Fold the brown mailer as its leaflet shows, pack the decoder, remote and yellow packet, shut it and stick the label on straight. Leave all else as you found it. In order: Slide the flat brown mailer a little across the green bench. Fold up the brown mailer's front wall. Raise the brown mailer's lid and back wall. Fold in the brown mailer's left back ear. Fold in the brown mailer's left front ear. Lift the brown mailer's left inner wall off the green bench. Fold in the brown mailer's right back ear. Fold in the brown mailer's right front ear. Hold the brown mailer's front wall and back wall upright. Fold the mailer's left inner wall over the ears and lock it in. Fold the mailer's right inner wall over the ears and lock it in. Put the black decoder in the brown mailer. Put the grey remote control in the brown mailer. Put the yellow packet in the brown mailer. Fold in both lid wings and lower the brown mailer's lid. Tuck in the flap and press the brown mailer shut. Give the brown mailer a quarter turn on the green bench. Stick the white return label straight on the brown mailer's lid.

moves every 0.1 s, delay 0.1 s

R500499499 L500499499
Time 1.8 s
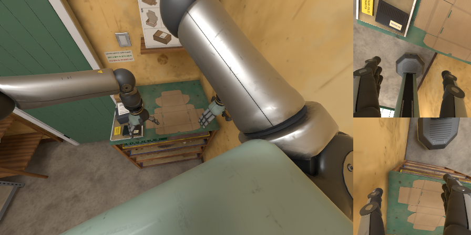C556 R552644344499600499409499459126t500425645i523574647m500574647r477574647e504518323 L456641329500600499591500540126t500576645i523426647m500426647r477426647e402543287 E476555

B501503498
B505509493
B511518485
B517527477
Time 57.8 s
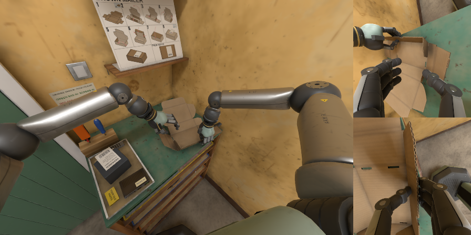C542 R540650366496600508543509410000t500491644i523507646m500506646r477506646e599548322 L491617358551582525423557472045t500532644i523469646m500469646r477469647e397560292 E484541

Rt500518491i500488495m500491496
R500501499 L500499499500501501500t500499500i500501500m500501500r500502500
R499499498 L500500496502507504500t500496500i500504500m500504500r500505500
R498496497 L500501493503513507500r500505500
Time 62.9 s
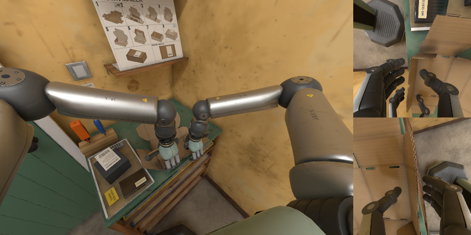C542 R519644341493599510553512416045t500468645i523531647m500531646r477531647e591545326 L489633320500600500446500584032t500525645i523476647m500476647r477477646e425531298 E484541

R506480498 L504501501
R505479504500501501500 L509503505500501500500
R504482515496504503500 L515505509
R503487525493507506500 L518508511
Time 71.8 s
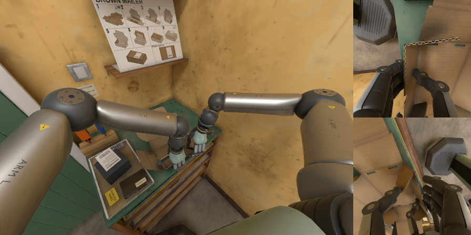C542 R520639348471595490539502408046t500467645i523531647m500531646r477531647e602552320 L497652328496600507447492585000t500509644i523493646m500493646r477494646e439543302 E484541

R512488533489495508500 L496502505497500498500
R514493536487494509500 L496502505496500497500
R512503536486494509500 L495502505494500496500
R509513533487494509500e453503524 L495502505493500495500t500483491i500512495m500512495r500511495
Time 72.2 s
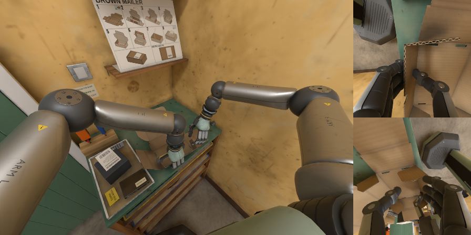C542 R525636361462588473546492411046t500467645i523531647m500531646r477531647e594552325 L496652330499600502447497585000t500508644i523492646m500493646r477494646e436544303 E484541

R506518527490495508500e450503522 L495502504492500495500
R503516520494497505500 L496502503492500496500
R502510509
R501503501500500501500 L498502500499500499500
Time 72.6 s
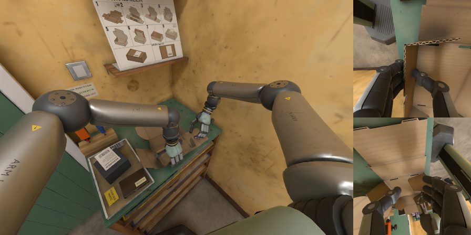C542 R528642371456579458553485416046t500467645i523531647m500531646r477531647e578552331 L495650331505600491448510585000t500508643i523492646m500493647r477493646e435544302 E484541

hold
R499499498
hold
hold
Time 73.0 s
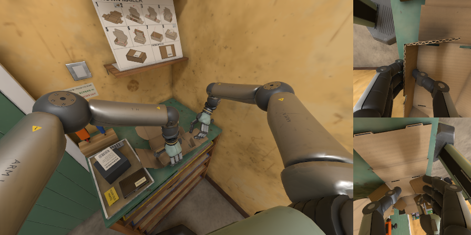C542 R528642371455579458553486416046t500467645i523531647m500531646r477531647e578553332 L495650331505599491448510585000t500508643i523492646m500493647r477493646e434545302 E484541

Rt500497501i500504501m500504501r500504501
Rt500478501i500522502m500522502r500522502
Rt500453495i500548496m500541498r500541498
Rt500442484i500558486m500554489r500554489
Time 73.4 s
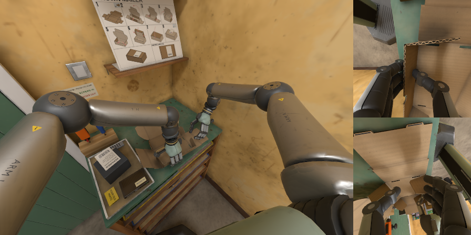C542 R528642371455579458553486416083t500449647i523552649m500550649r477551649e578553332 L495650331505599491448510585000t500508643i523492646m500493647r477493646e434545302 E484541

Rt500449479i500549481m500551481r500546484 Lt500484493m500513494r500512495
Rt500467481i500530483m500533483r500531484
Rm500517489r500518488
Rm500506495
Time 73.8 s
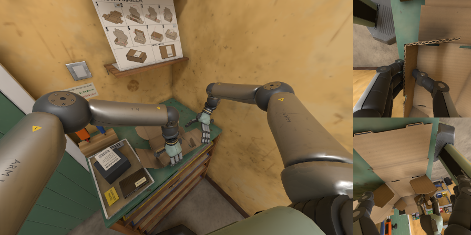C542 R528642371455579458552486416126t500403630i523601630m500600631r477598632e578553332 L495650331505599491448510585000t500508644i523492646m500493647r477493646e434545302 E484541

hold
Ri500500499
R498501498 Lt500477487i500516492m500517491r500517492
R496504498499499500500 Lt500476486i500517492m500518491r500517491
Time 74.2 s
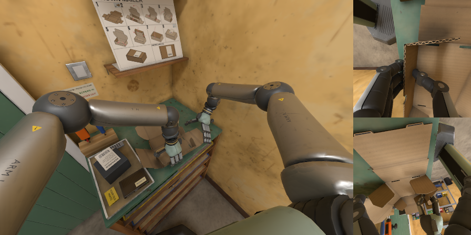C542 R527643371455579458552486416126t500398625i523601629m500602629r477602629e578553332 L495650331505599491448510585000t500508644i523492646m500493647r477493646e434545302 E484541

R494507498498499501500 Lm500519490r500518491
R494507498498499501500 Lt500476486
R495507497498499501500
R494507497499499501500
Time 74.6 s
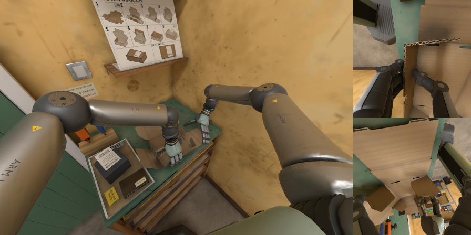C542 R526645371455577455554484417126t500397625i523600630m500602629r477602629e573555333 L495650331505599491448510585000t500507643i523492646m500493646r477493646e434545302 E484541

R494507497499499502500
R494507498498498502500
R494508497
R493507498499499501500
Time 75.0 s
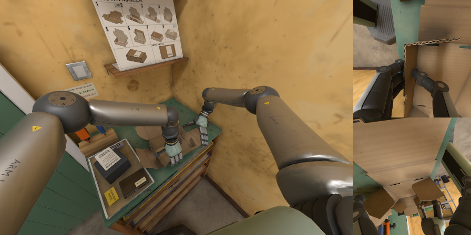C542 R523649370454575452556483419126t500397625i523600630m500602629r477602629e568558334 L495650331505599491448510585000t500507643i523492646m500493646r477493646e434545302 E484541

R494506497499499501500
R493506496498499501500
R491506494
R489504493
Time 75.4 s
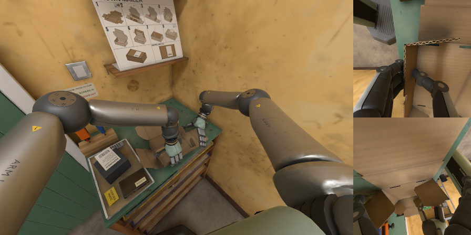C542 R521652369454573450558482420126t500397625i523600630m500602629r477602629e565561334 L495650331505599491448510585000t500507643i523492646m500493646r477493646e434545302 E484541

R488503491
R488503490
R491501492t500501500i500499500
R495498496500500501500t500504503i500498501m500499501r500498501
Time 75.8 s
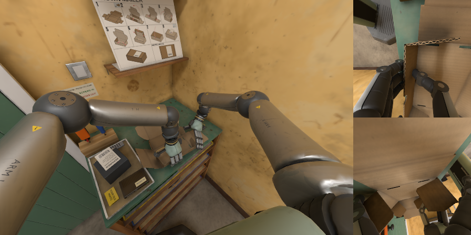C542 R516654366453573450557482420126t500397624i523599631m500602629r477602629e567562334 L495650331505599491448510585000t500507643i523492646m500493646r477494646e434545302 E484541

R497497498501500502500t500510508i500496504m500495504r500495504
R498497499501500502500t500518513i500492506m500491507r500491507
R499497498501500502500t500518512m500491506r500492506 Lt500477487i500518491
R498497498501499502500t500524513i500489507m500490507r500489507
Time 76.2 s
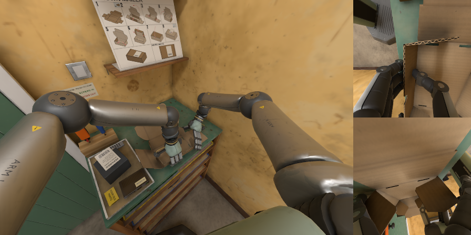C542 R515653366451572451557484419126t500405631i523594635m500596634r477598632e569562333 L495650331505599491448510584000t500507643i523492646m500493646r477494646e434545302 E484541

R498497498501499502500t500519510m500492505r500489507 L499502499500500500500
R498497497501500502500t500521510i500487505m500487506r500482509 L498502499501500501500
R499497497501500502500t500520509i500485505m500485505r500479509 L498502500502499501500
R500498497502500502500i500488504m500488504r500480508 L499502500502499501500
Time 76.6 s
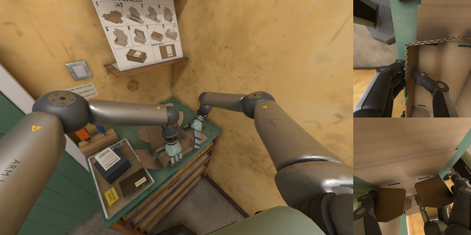C542 R515651367448571453557487419126t500421640i523578643m500581641r477587638e572562333 L495650332504600493447509584000t500508644i523493646m500494646r477494646e434544302 E484541

R499498497502500502500t500522509i500488505m500487505r500480509 L499502500502500501500
R499499497501500502500t500519508i500491505m500488506r500486507 L499502499502500501500
R500499497501500503500t500508503i500498501m500496502r500496502 L499501500502500501500
R499499497t500497497i500505497m500502498r500503498 L499501501502500501500t500475486i500516493r500516492
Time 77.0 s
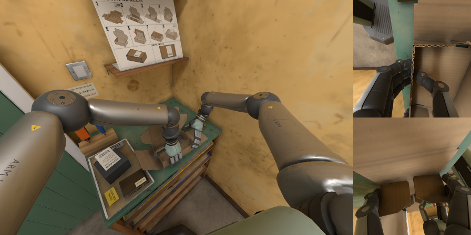C542 R515651367446571455556490418126t500426644i523568647m500575644r477578642e575562332 L494650332503600495446506584000t500509644i523494645m500494646r477495646e434544302 E484541

R499499497501499502500t500502500i500502497m500498499r500498501 L499501501502499501500
R499499498502500502500t500502501i500501498m500498499r500499501 L498501501
R500498498502500502500t500511505i500495502m500490504r500504498 L498501501501500501500
R500498498501500502500t500516506i500493503m500488505r500502499
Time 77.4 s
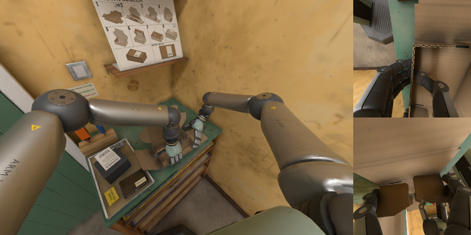C542 R515650367444570456556494417126t500422642i523569645m500575642r477581641e578563331 L494650332502600496446504584000t500508644i523494646m500494646r477495646e435543302 E484541

R500498498501500502500t500516506r500501500
Rm500488505
Rt500515505i500497501m500486505r500499501
Ri500497501r500498501
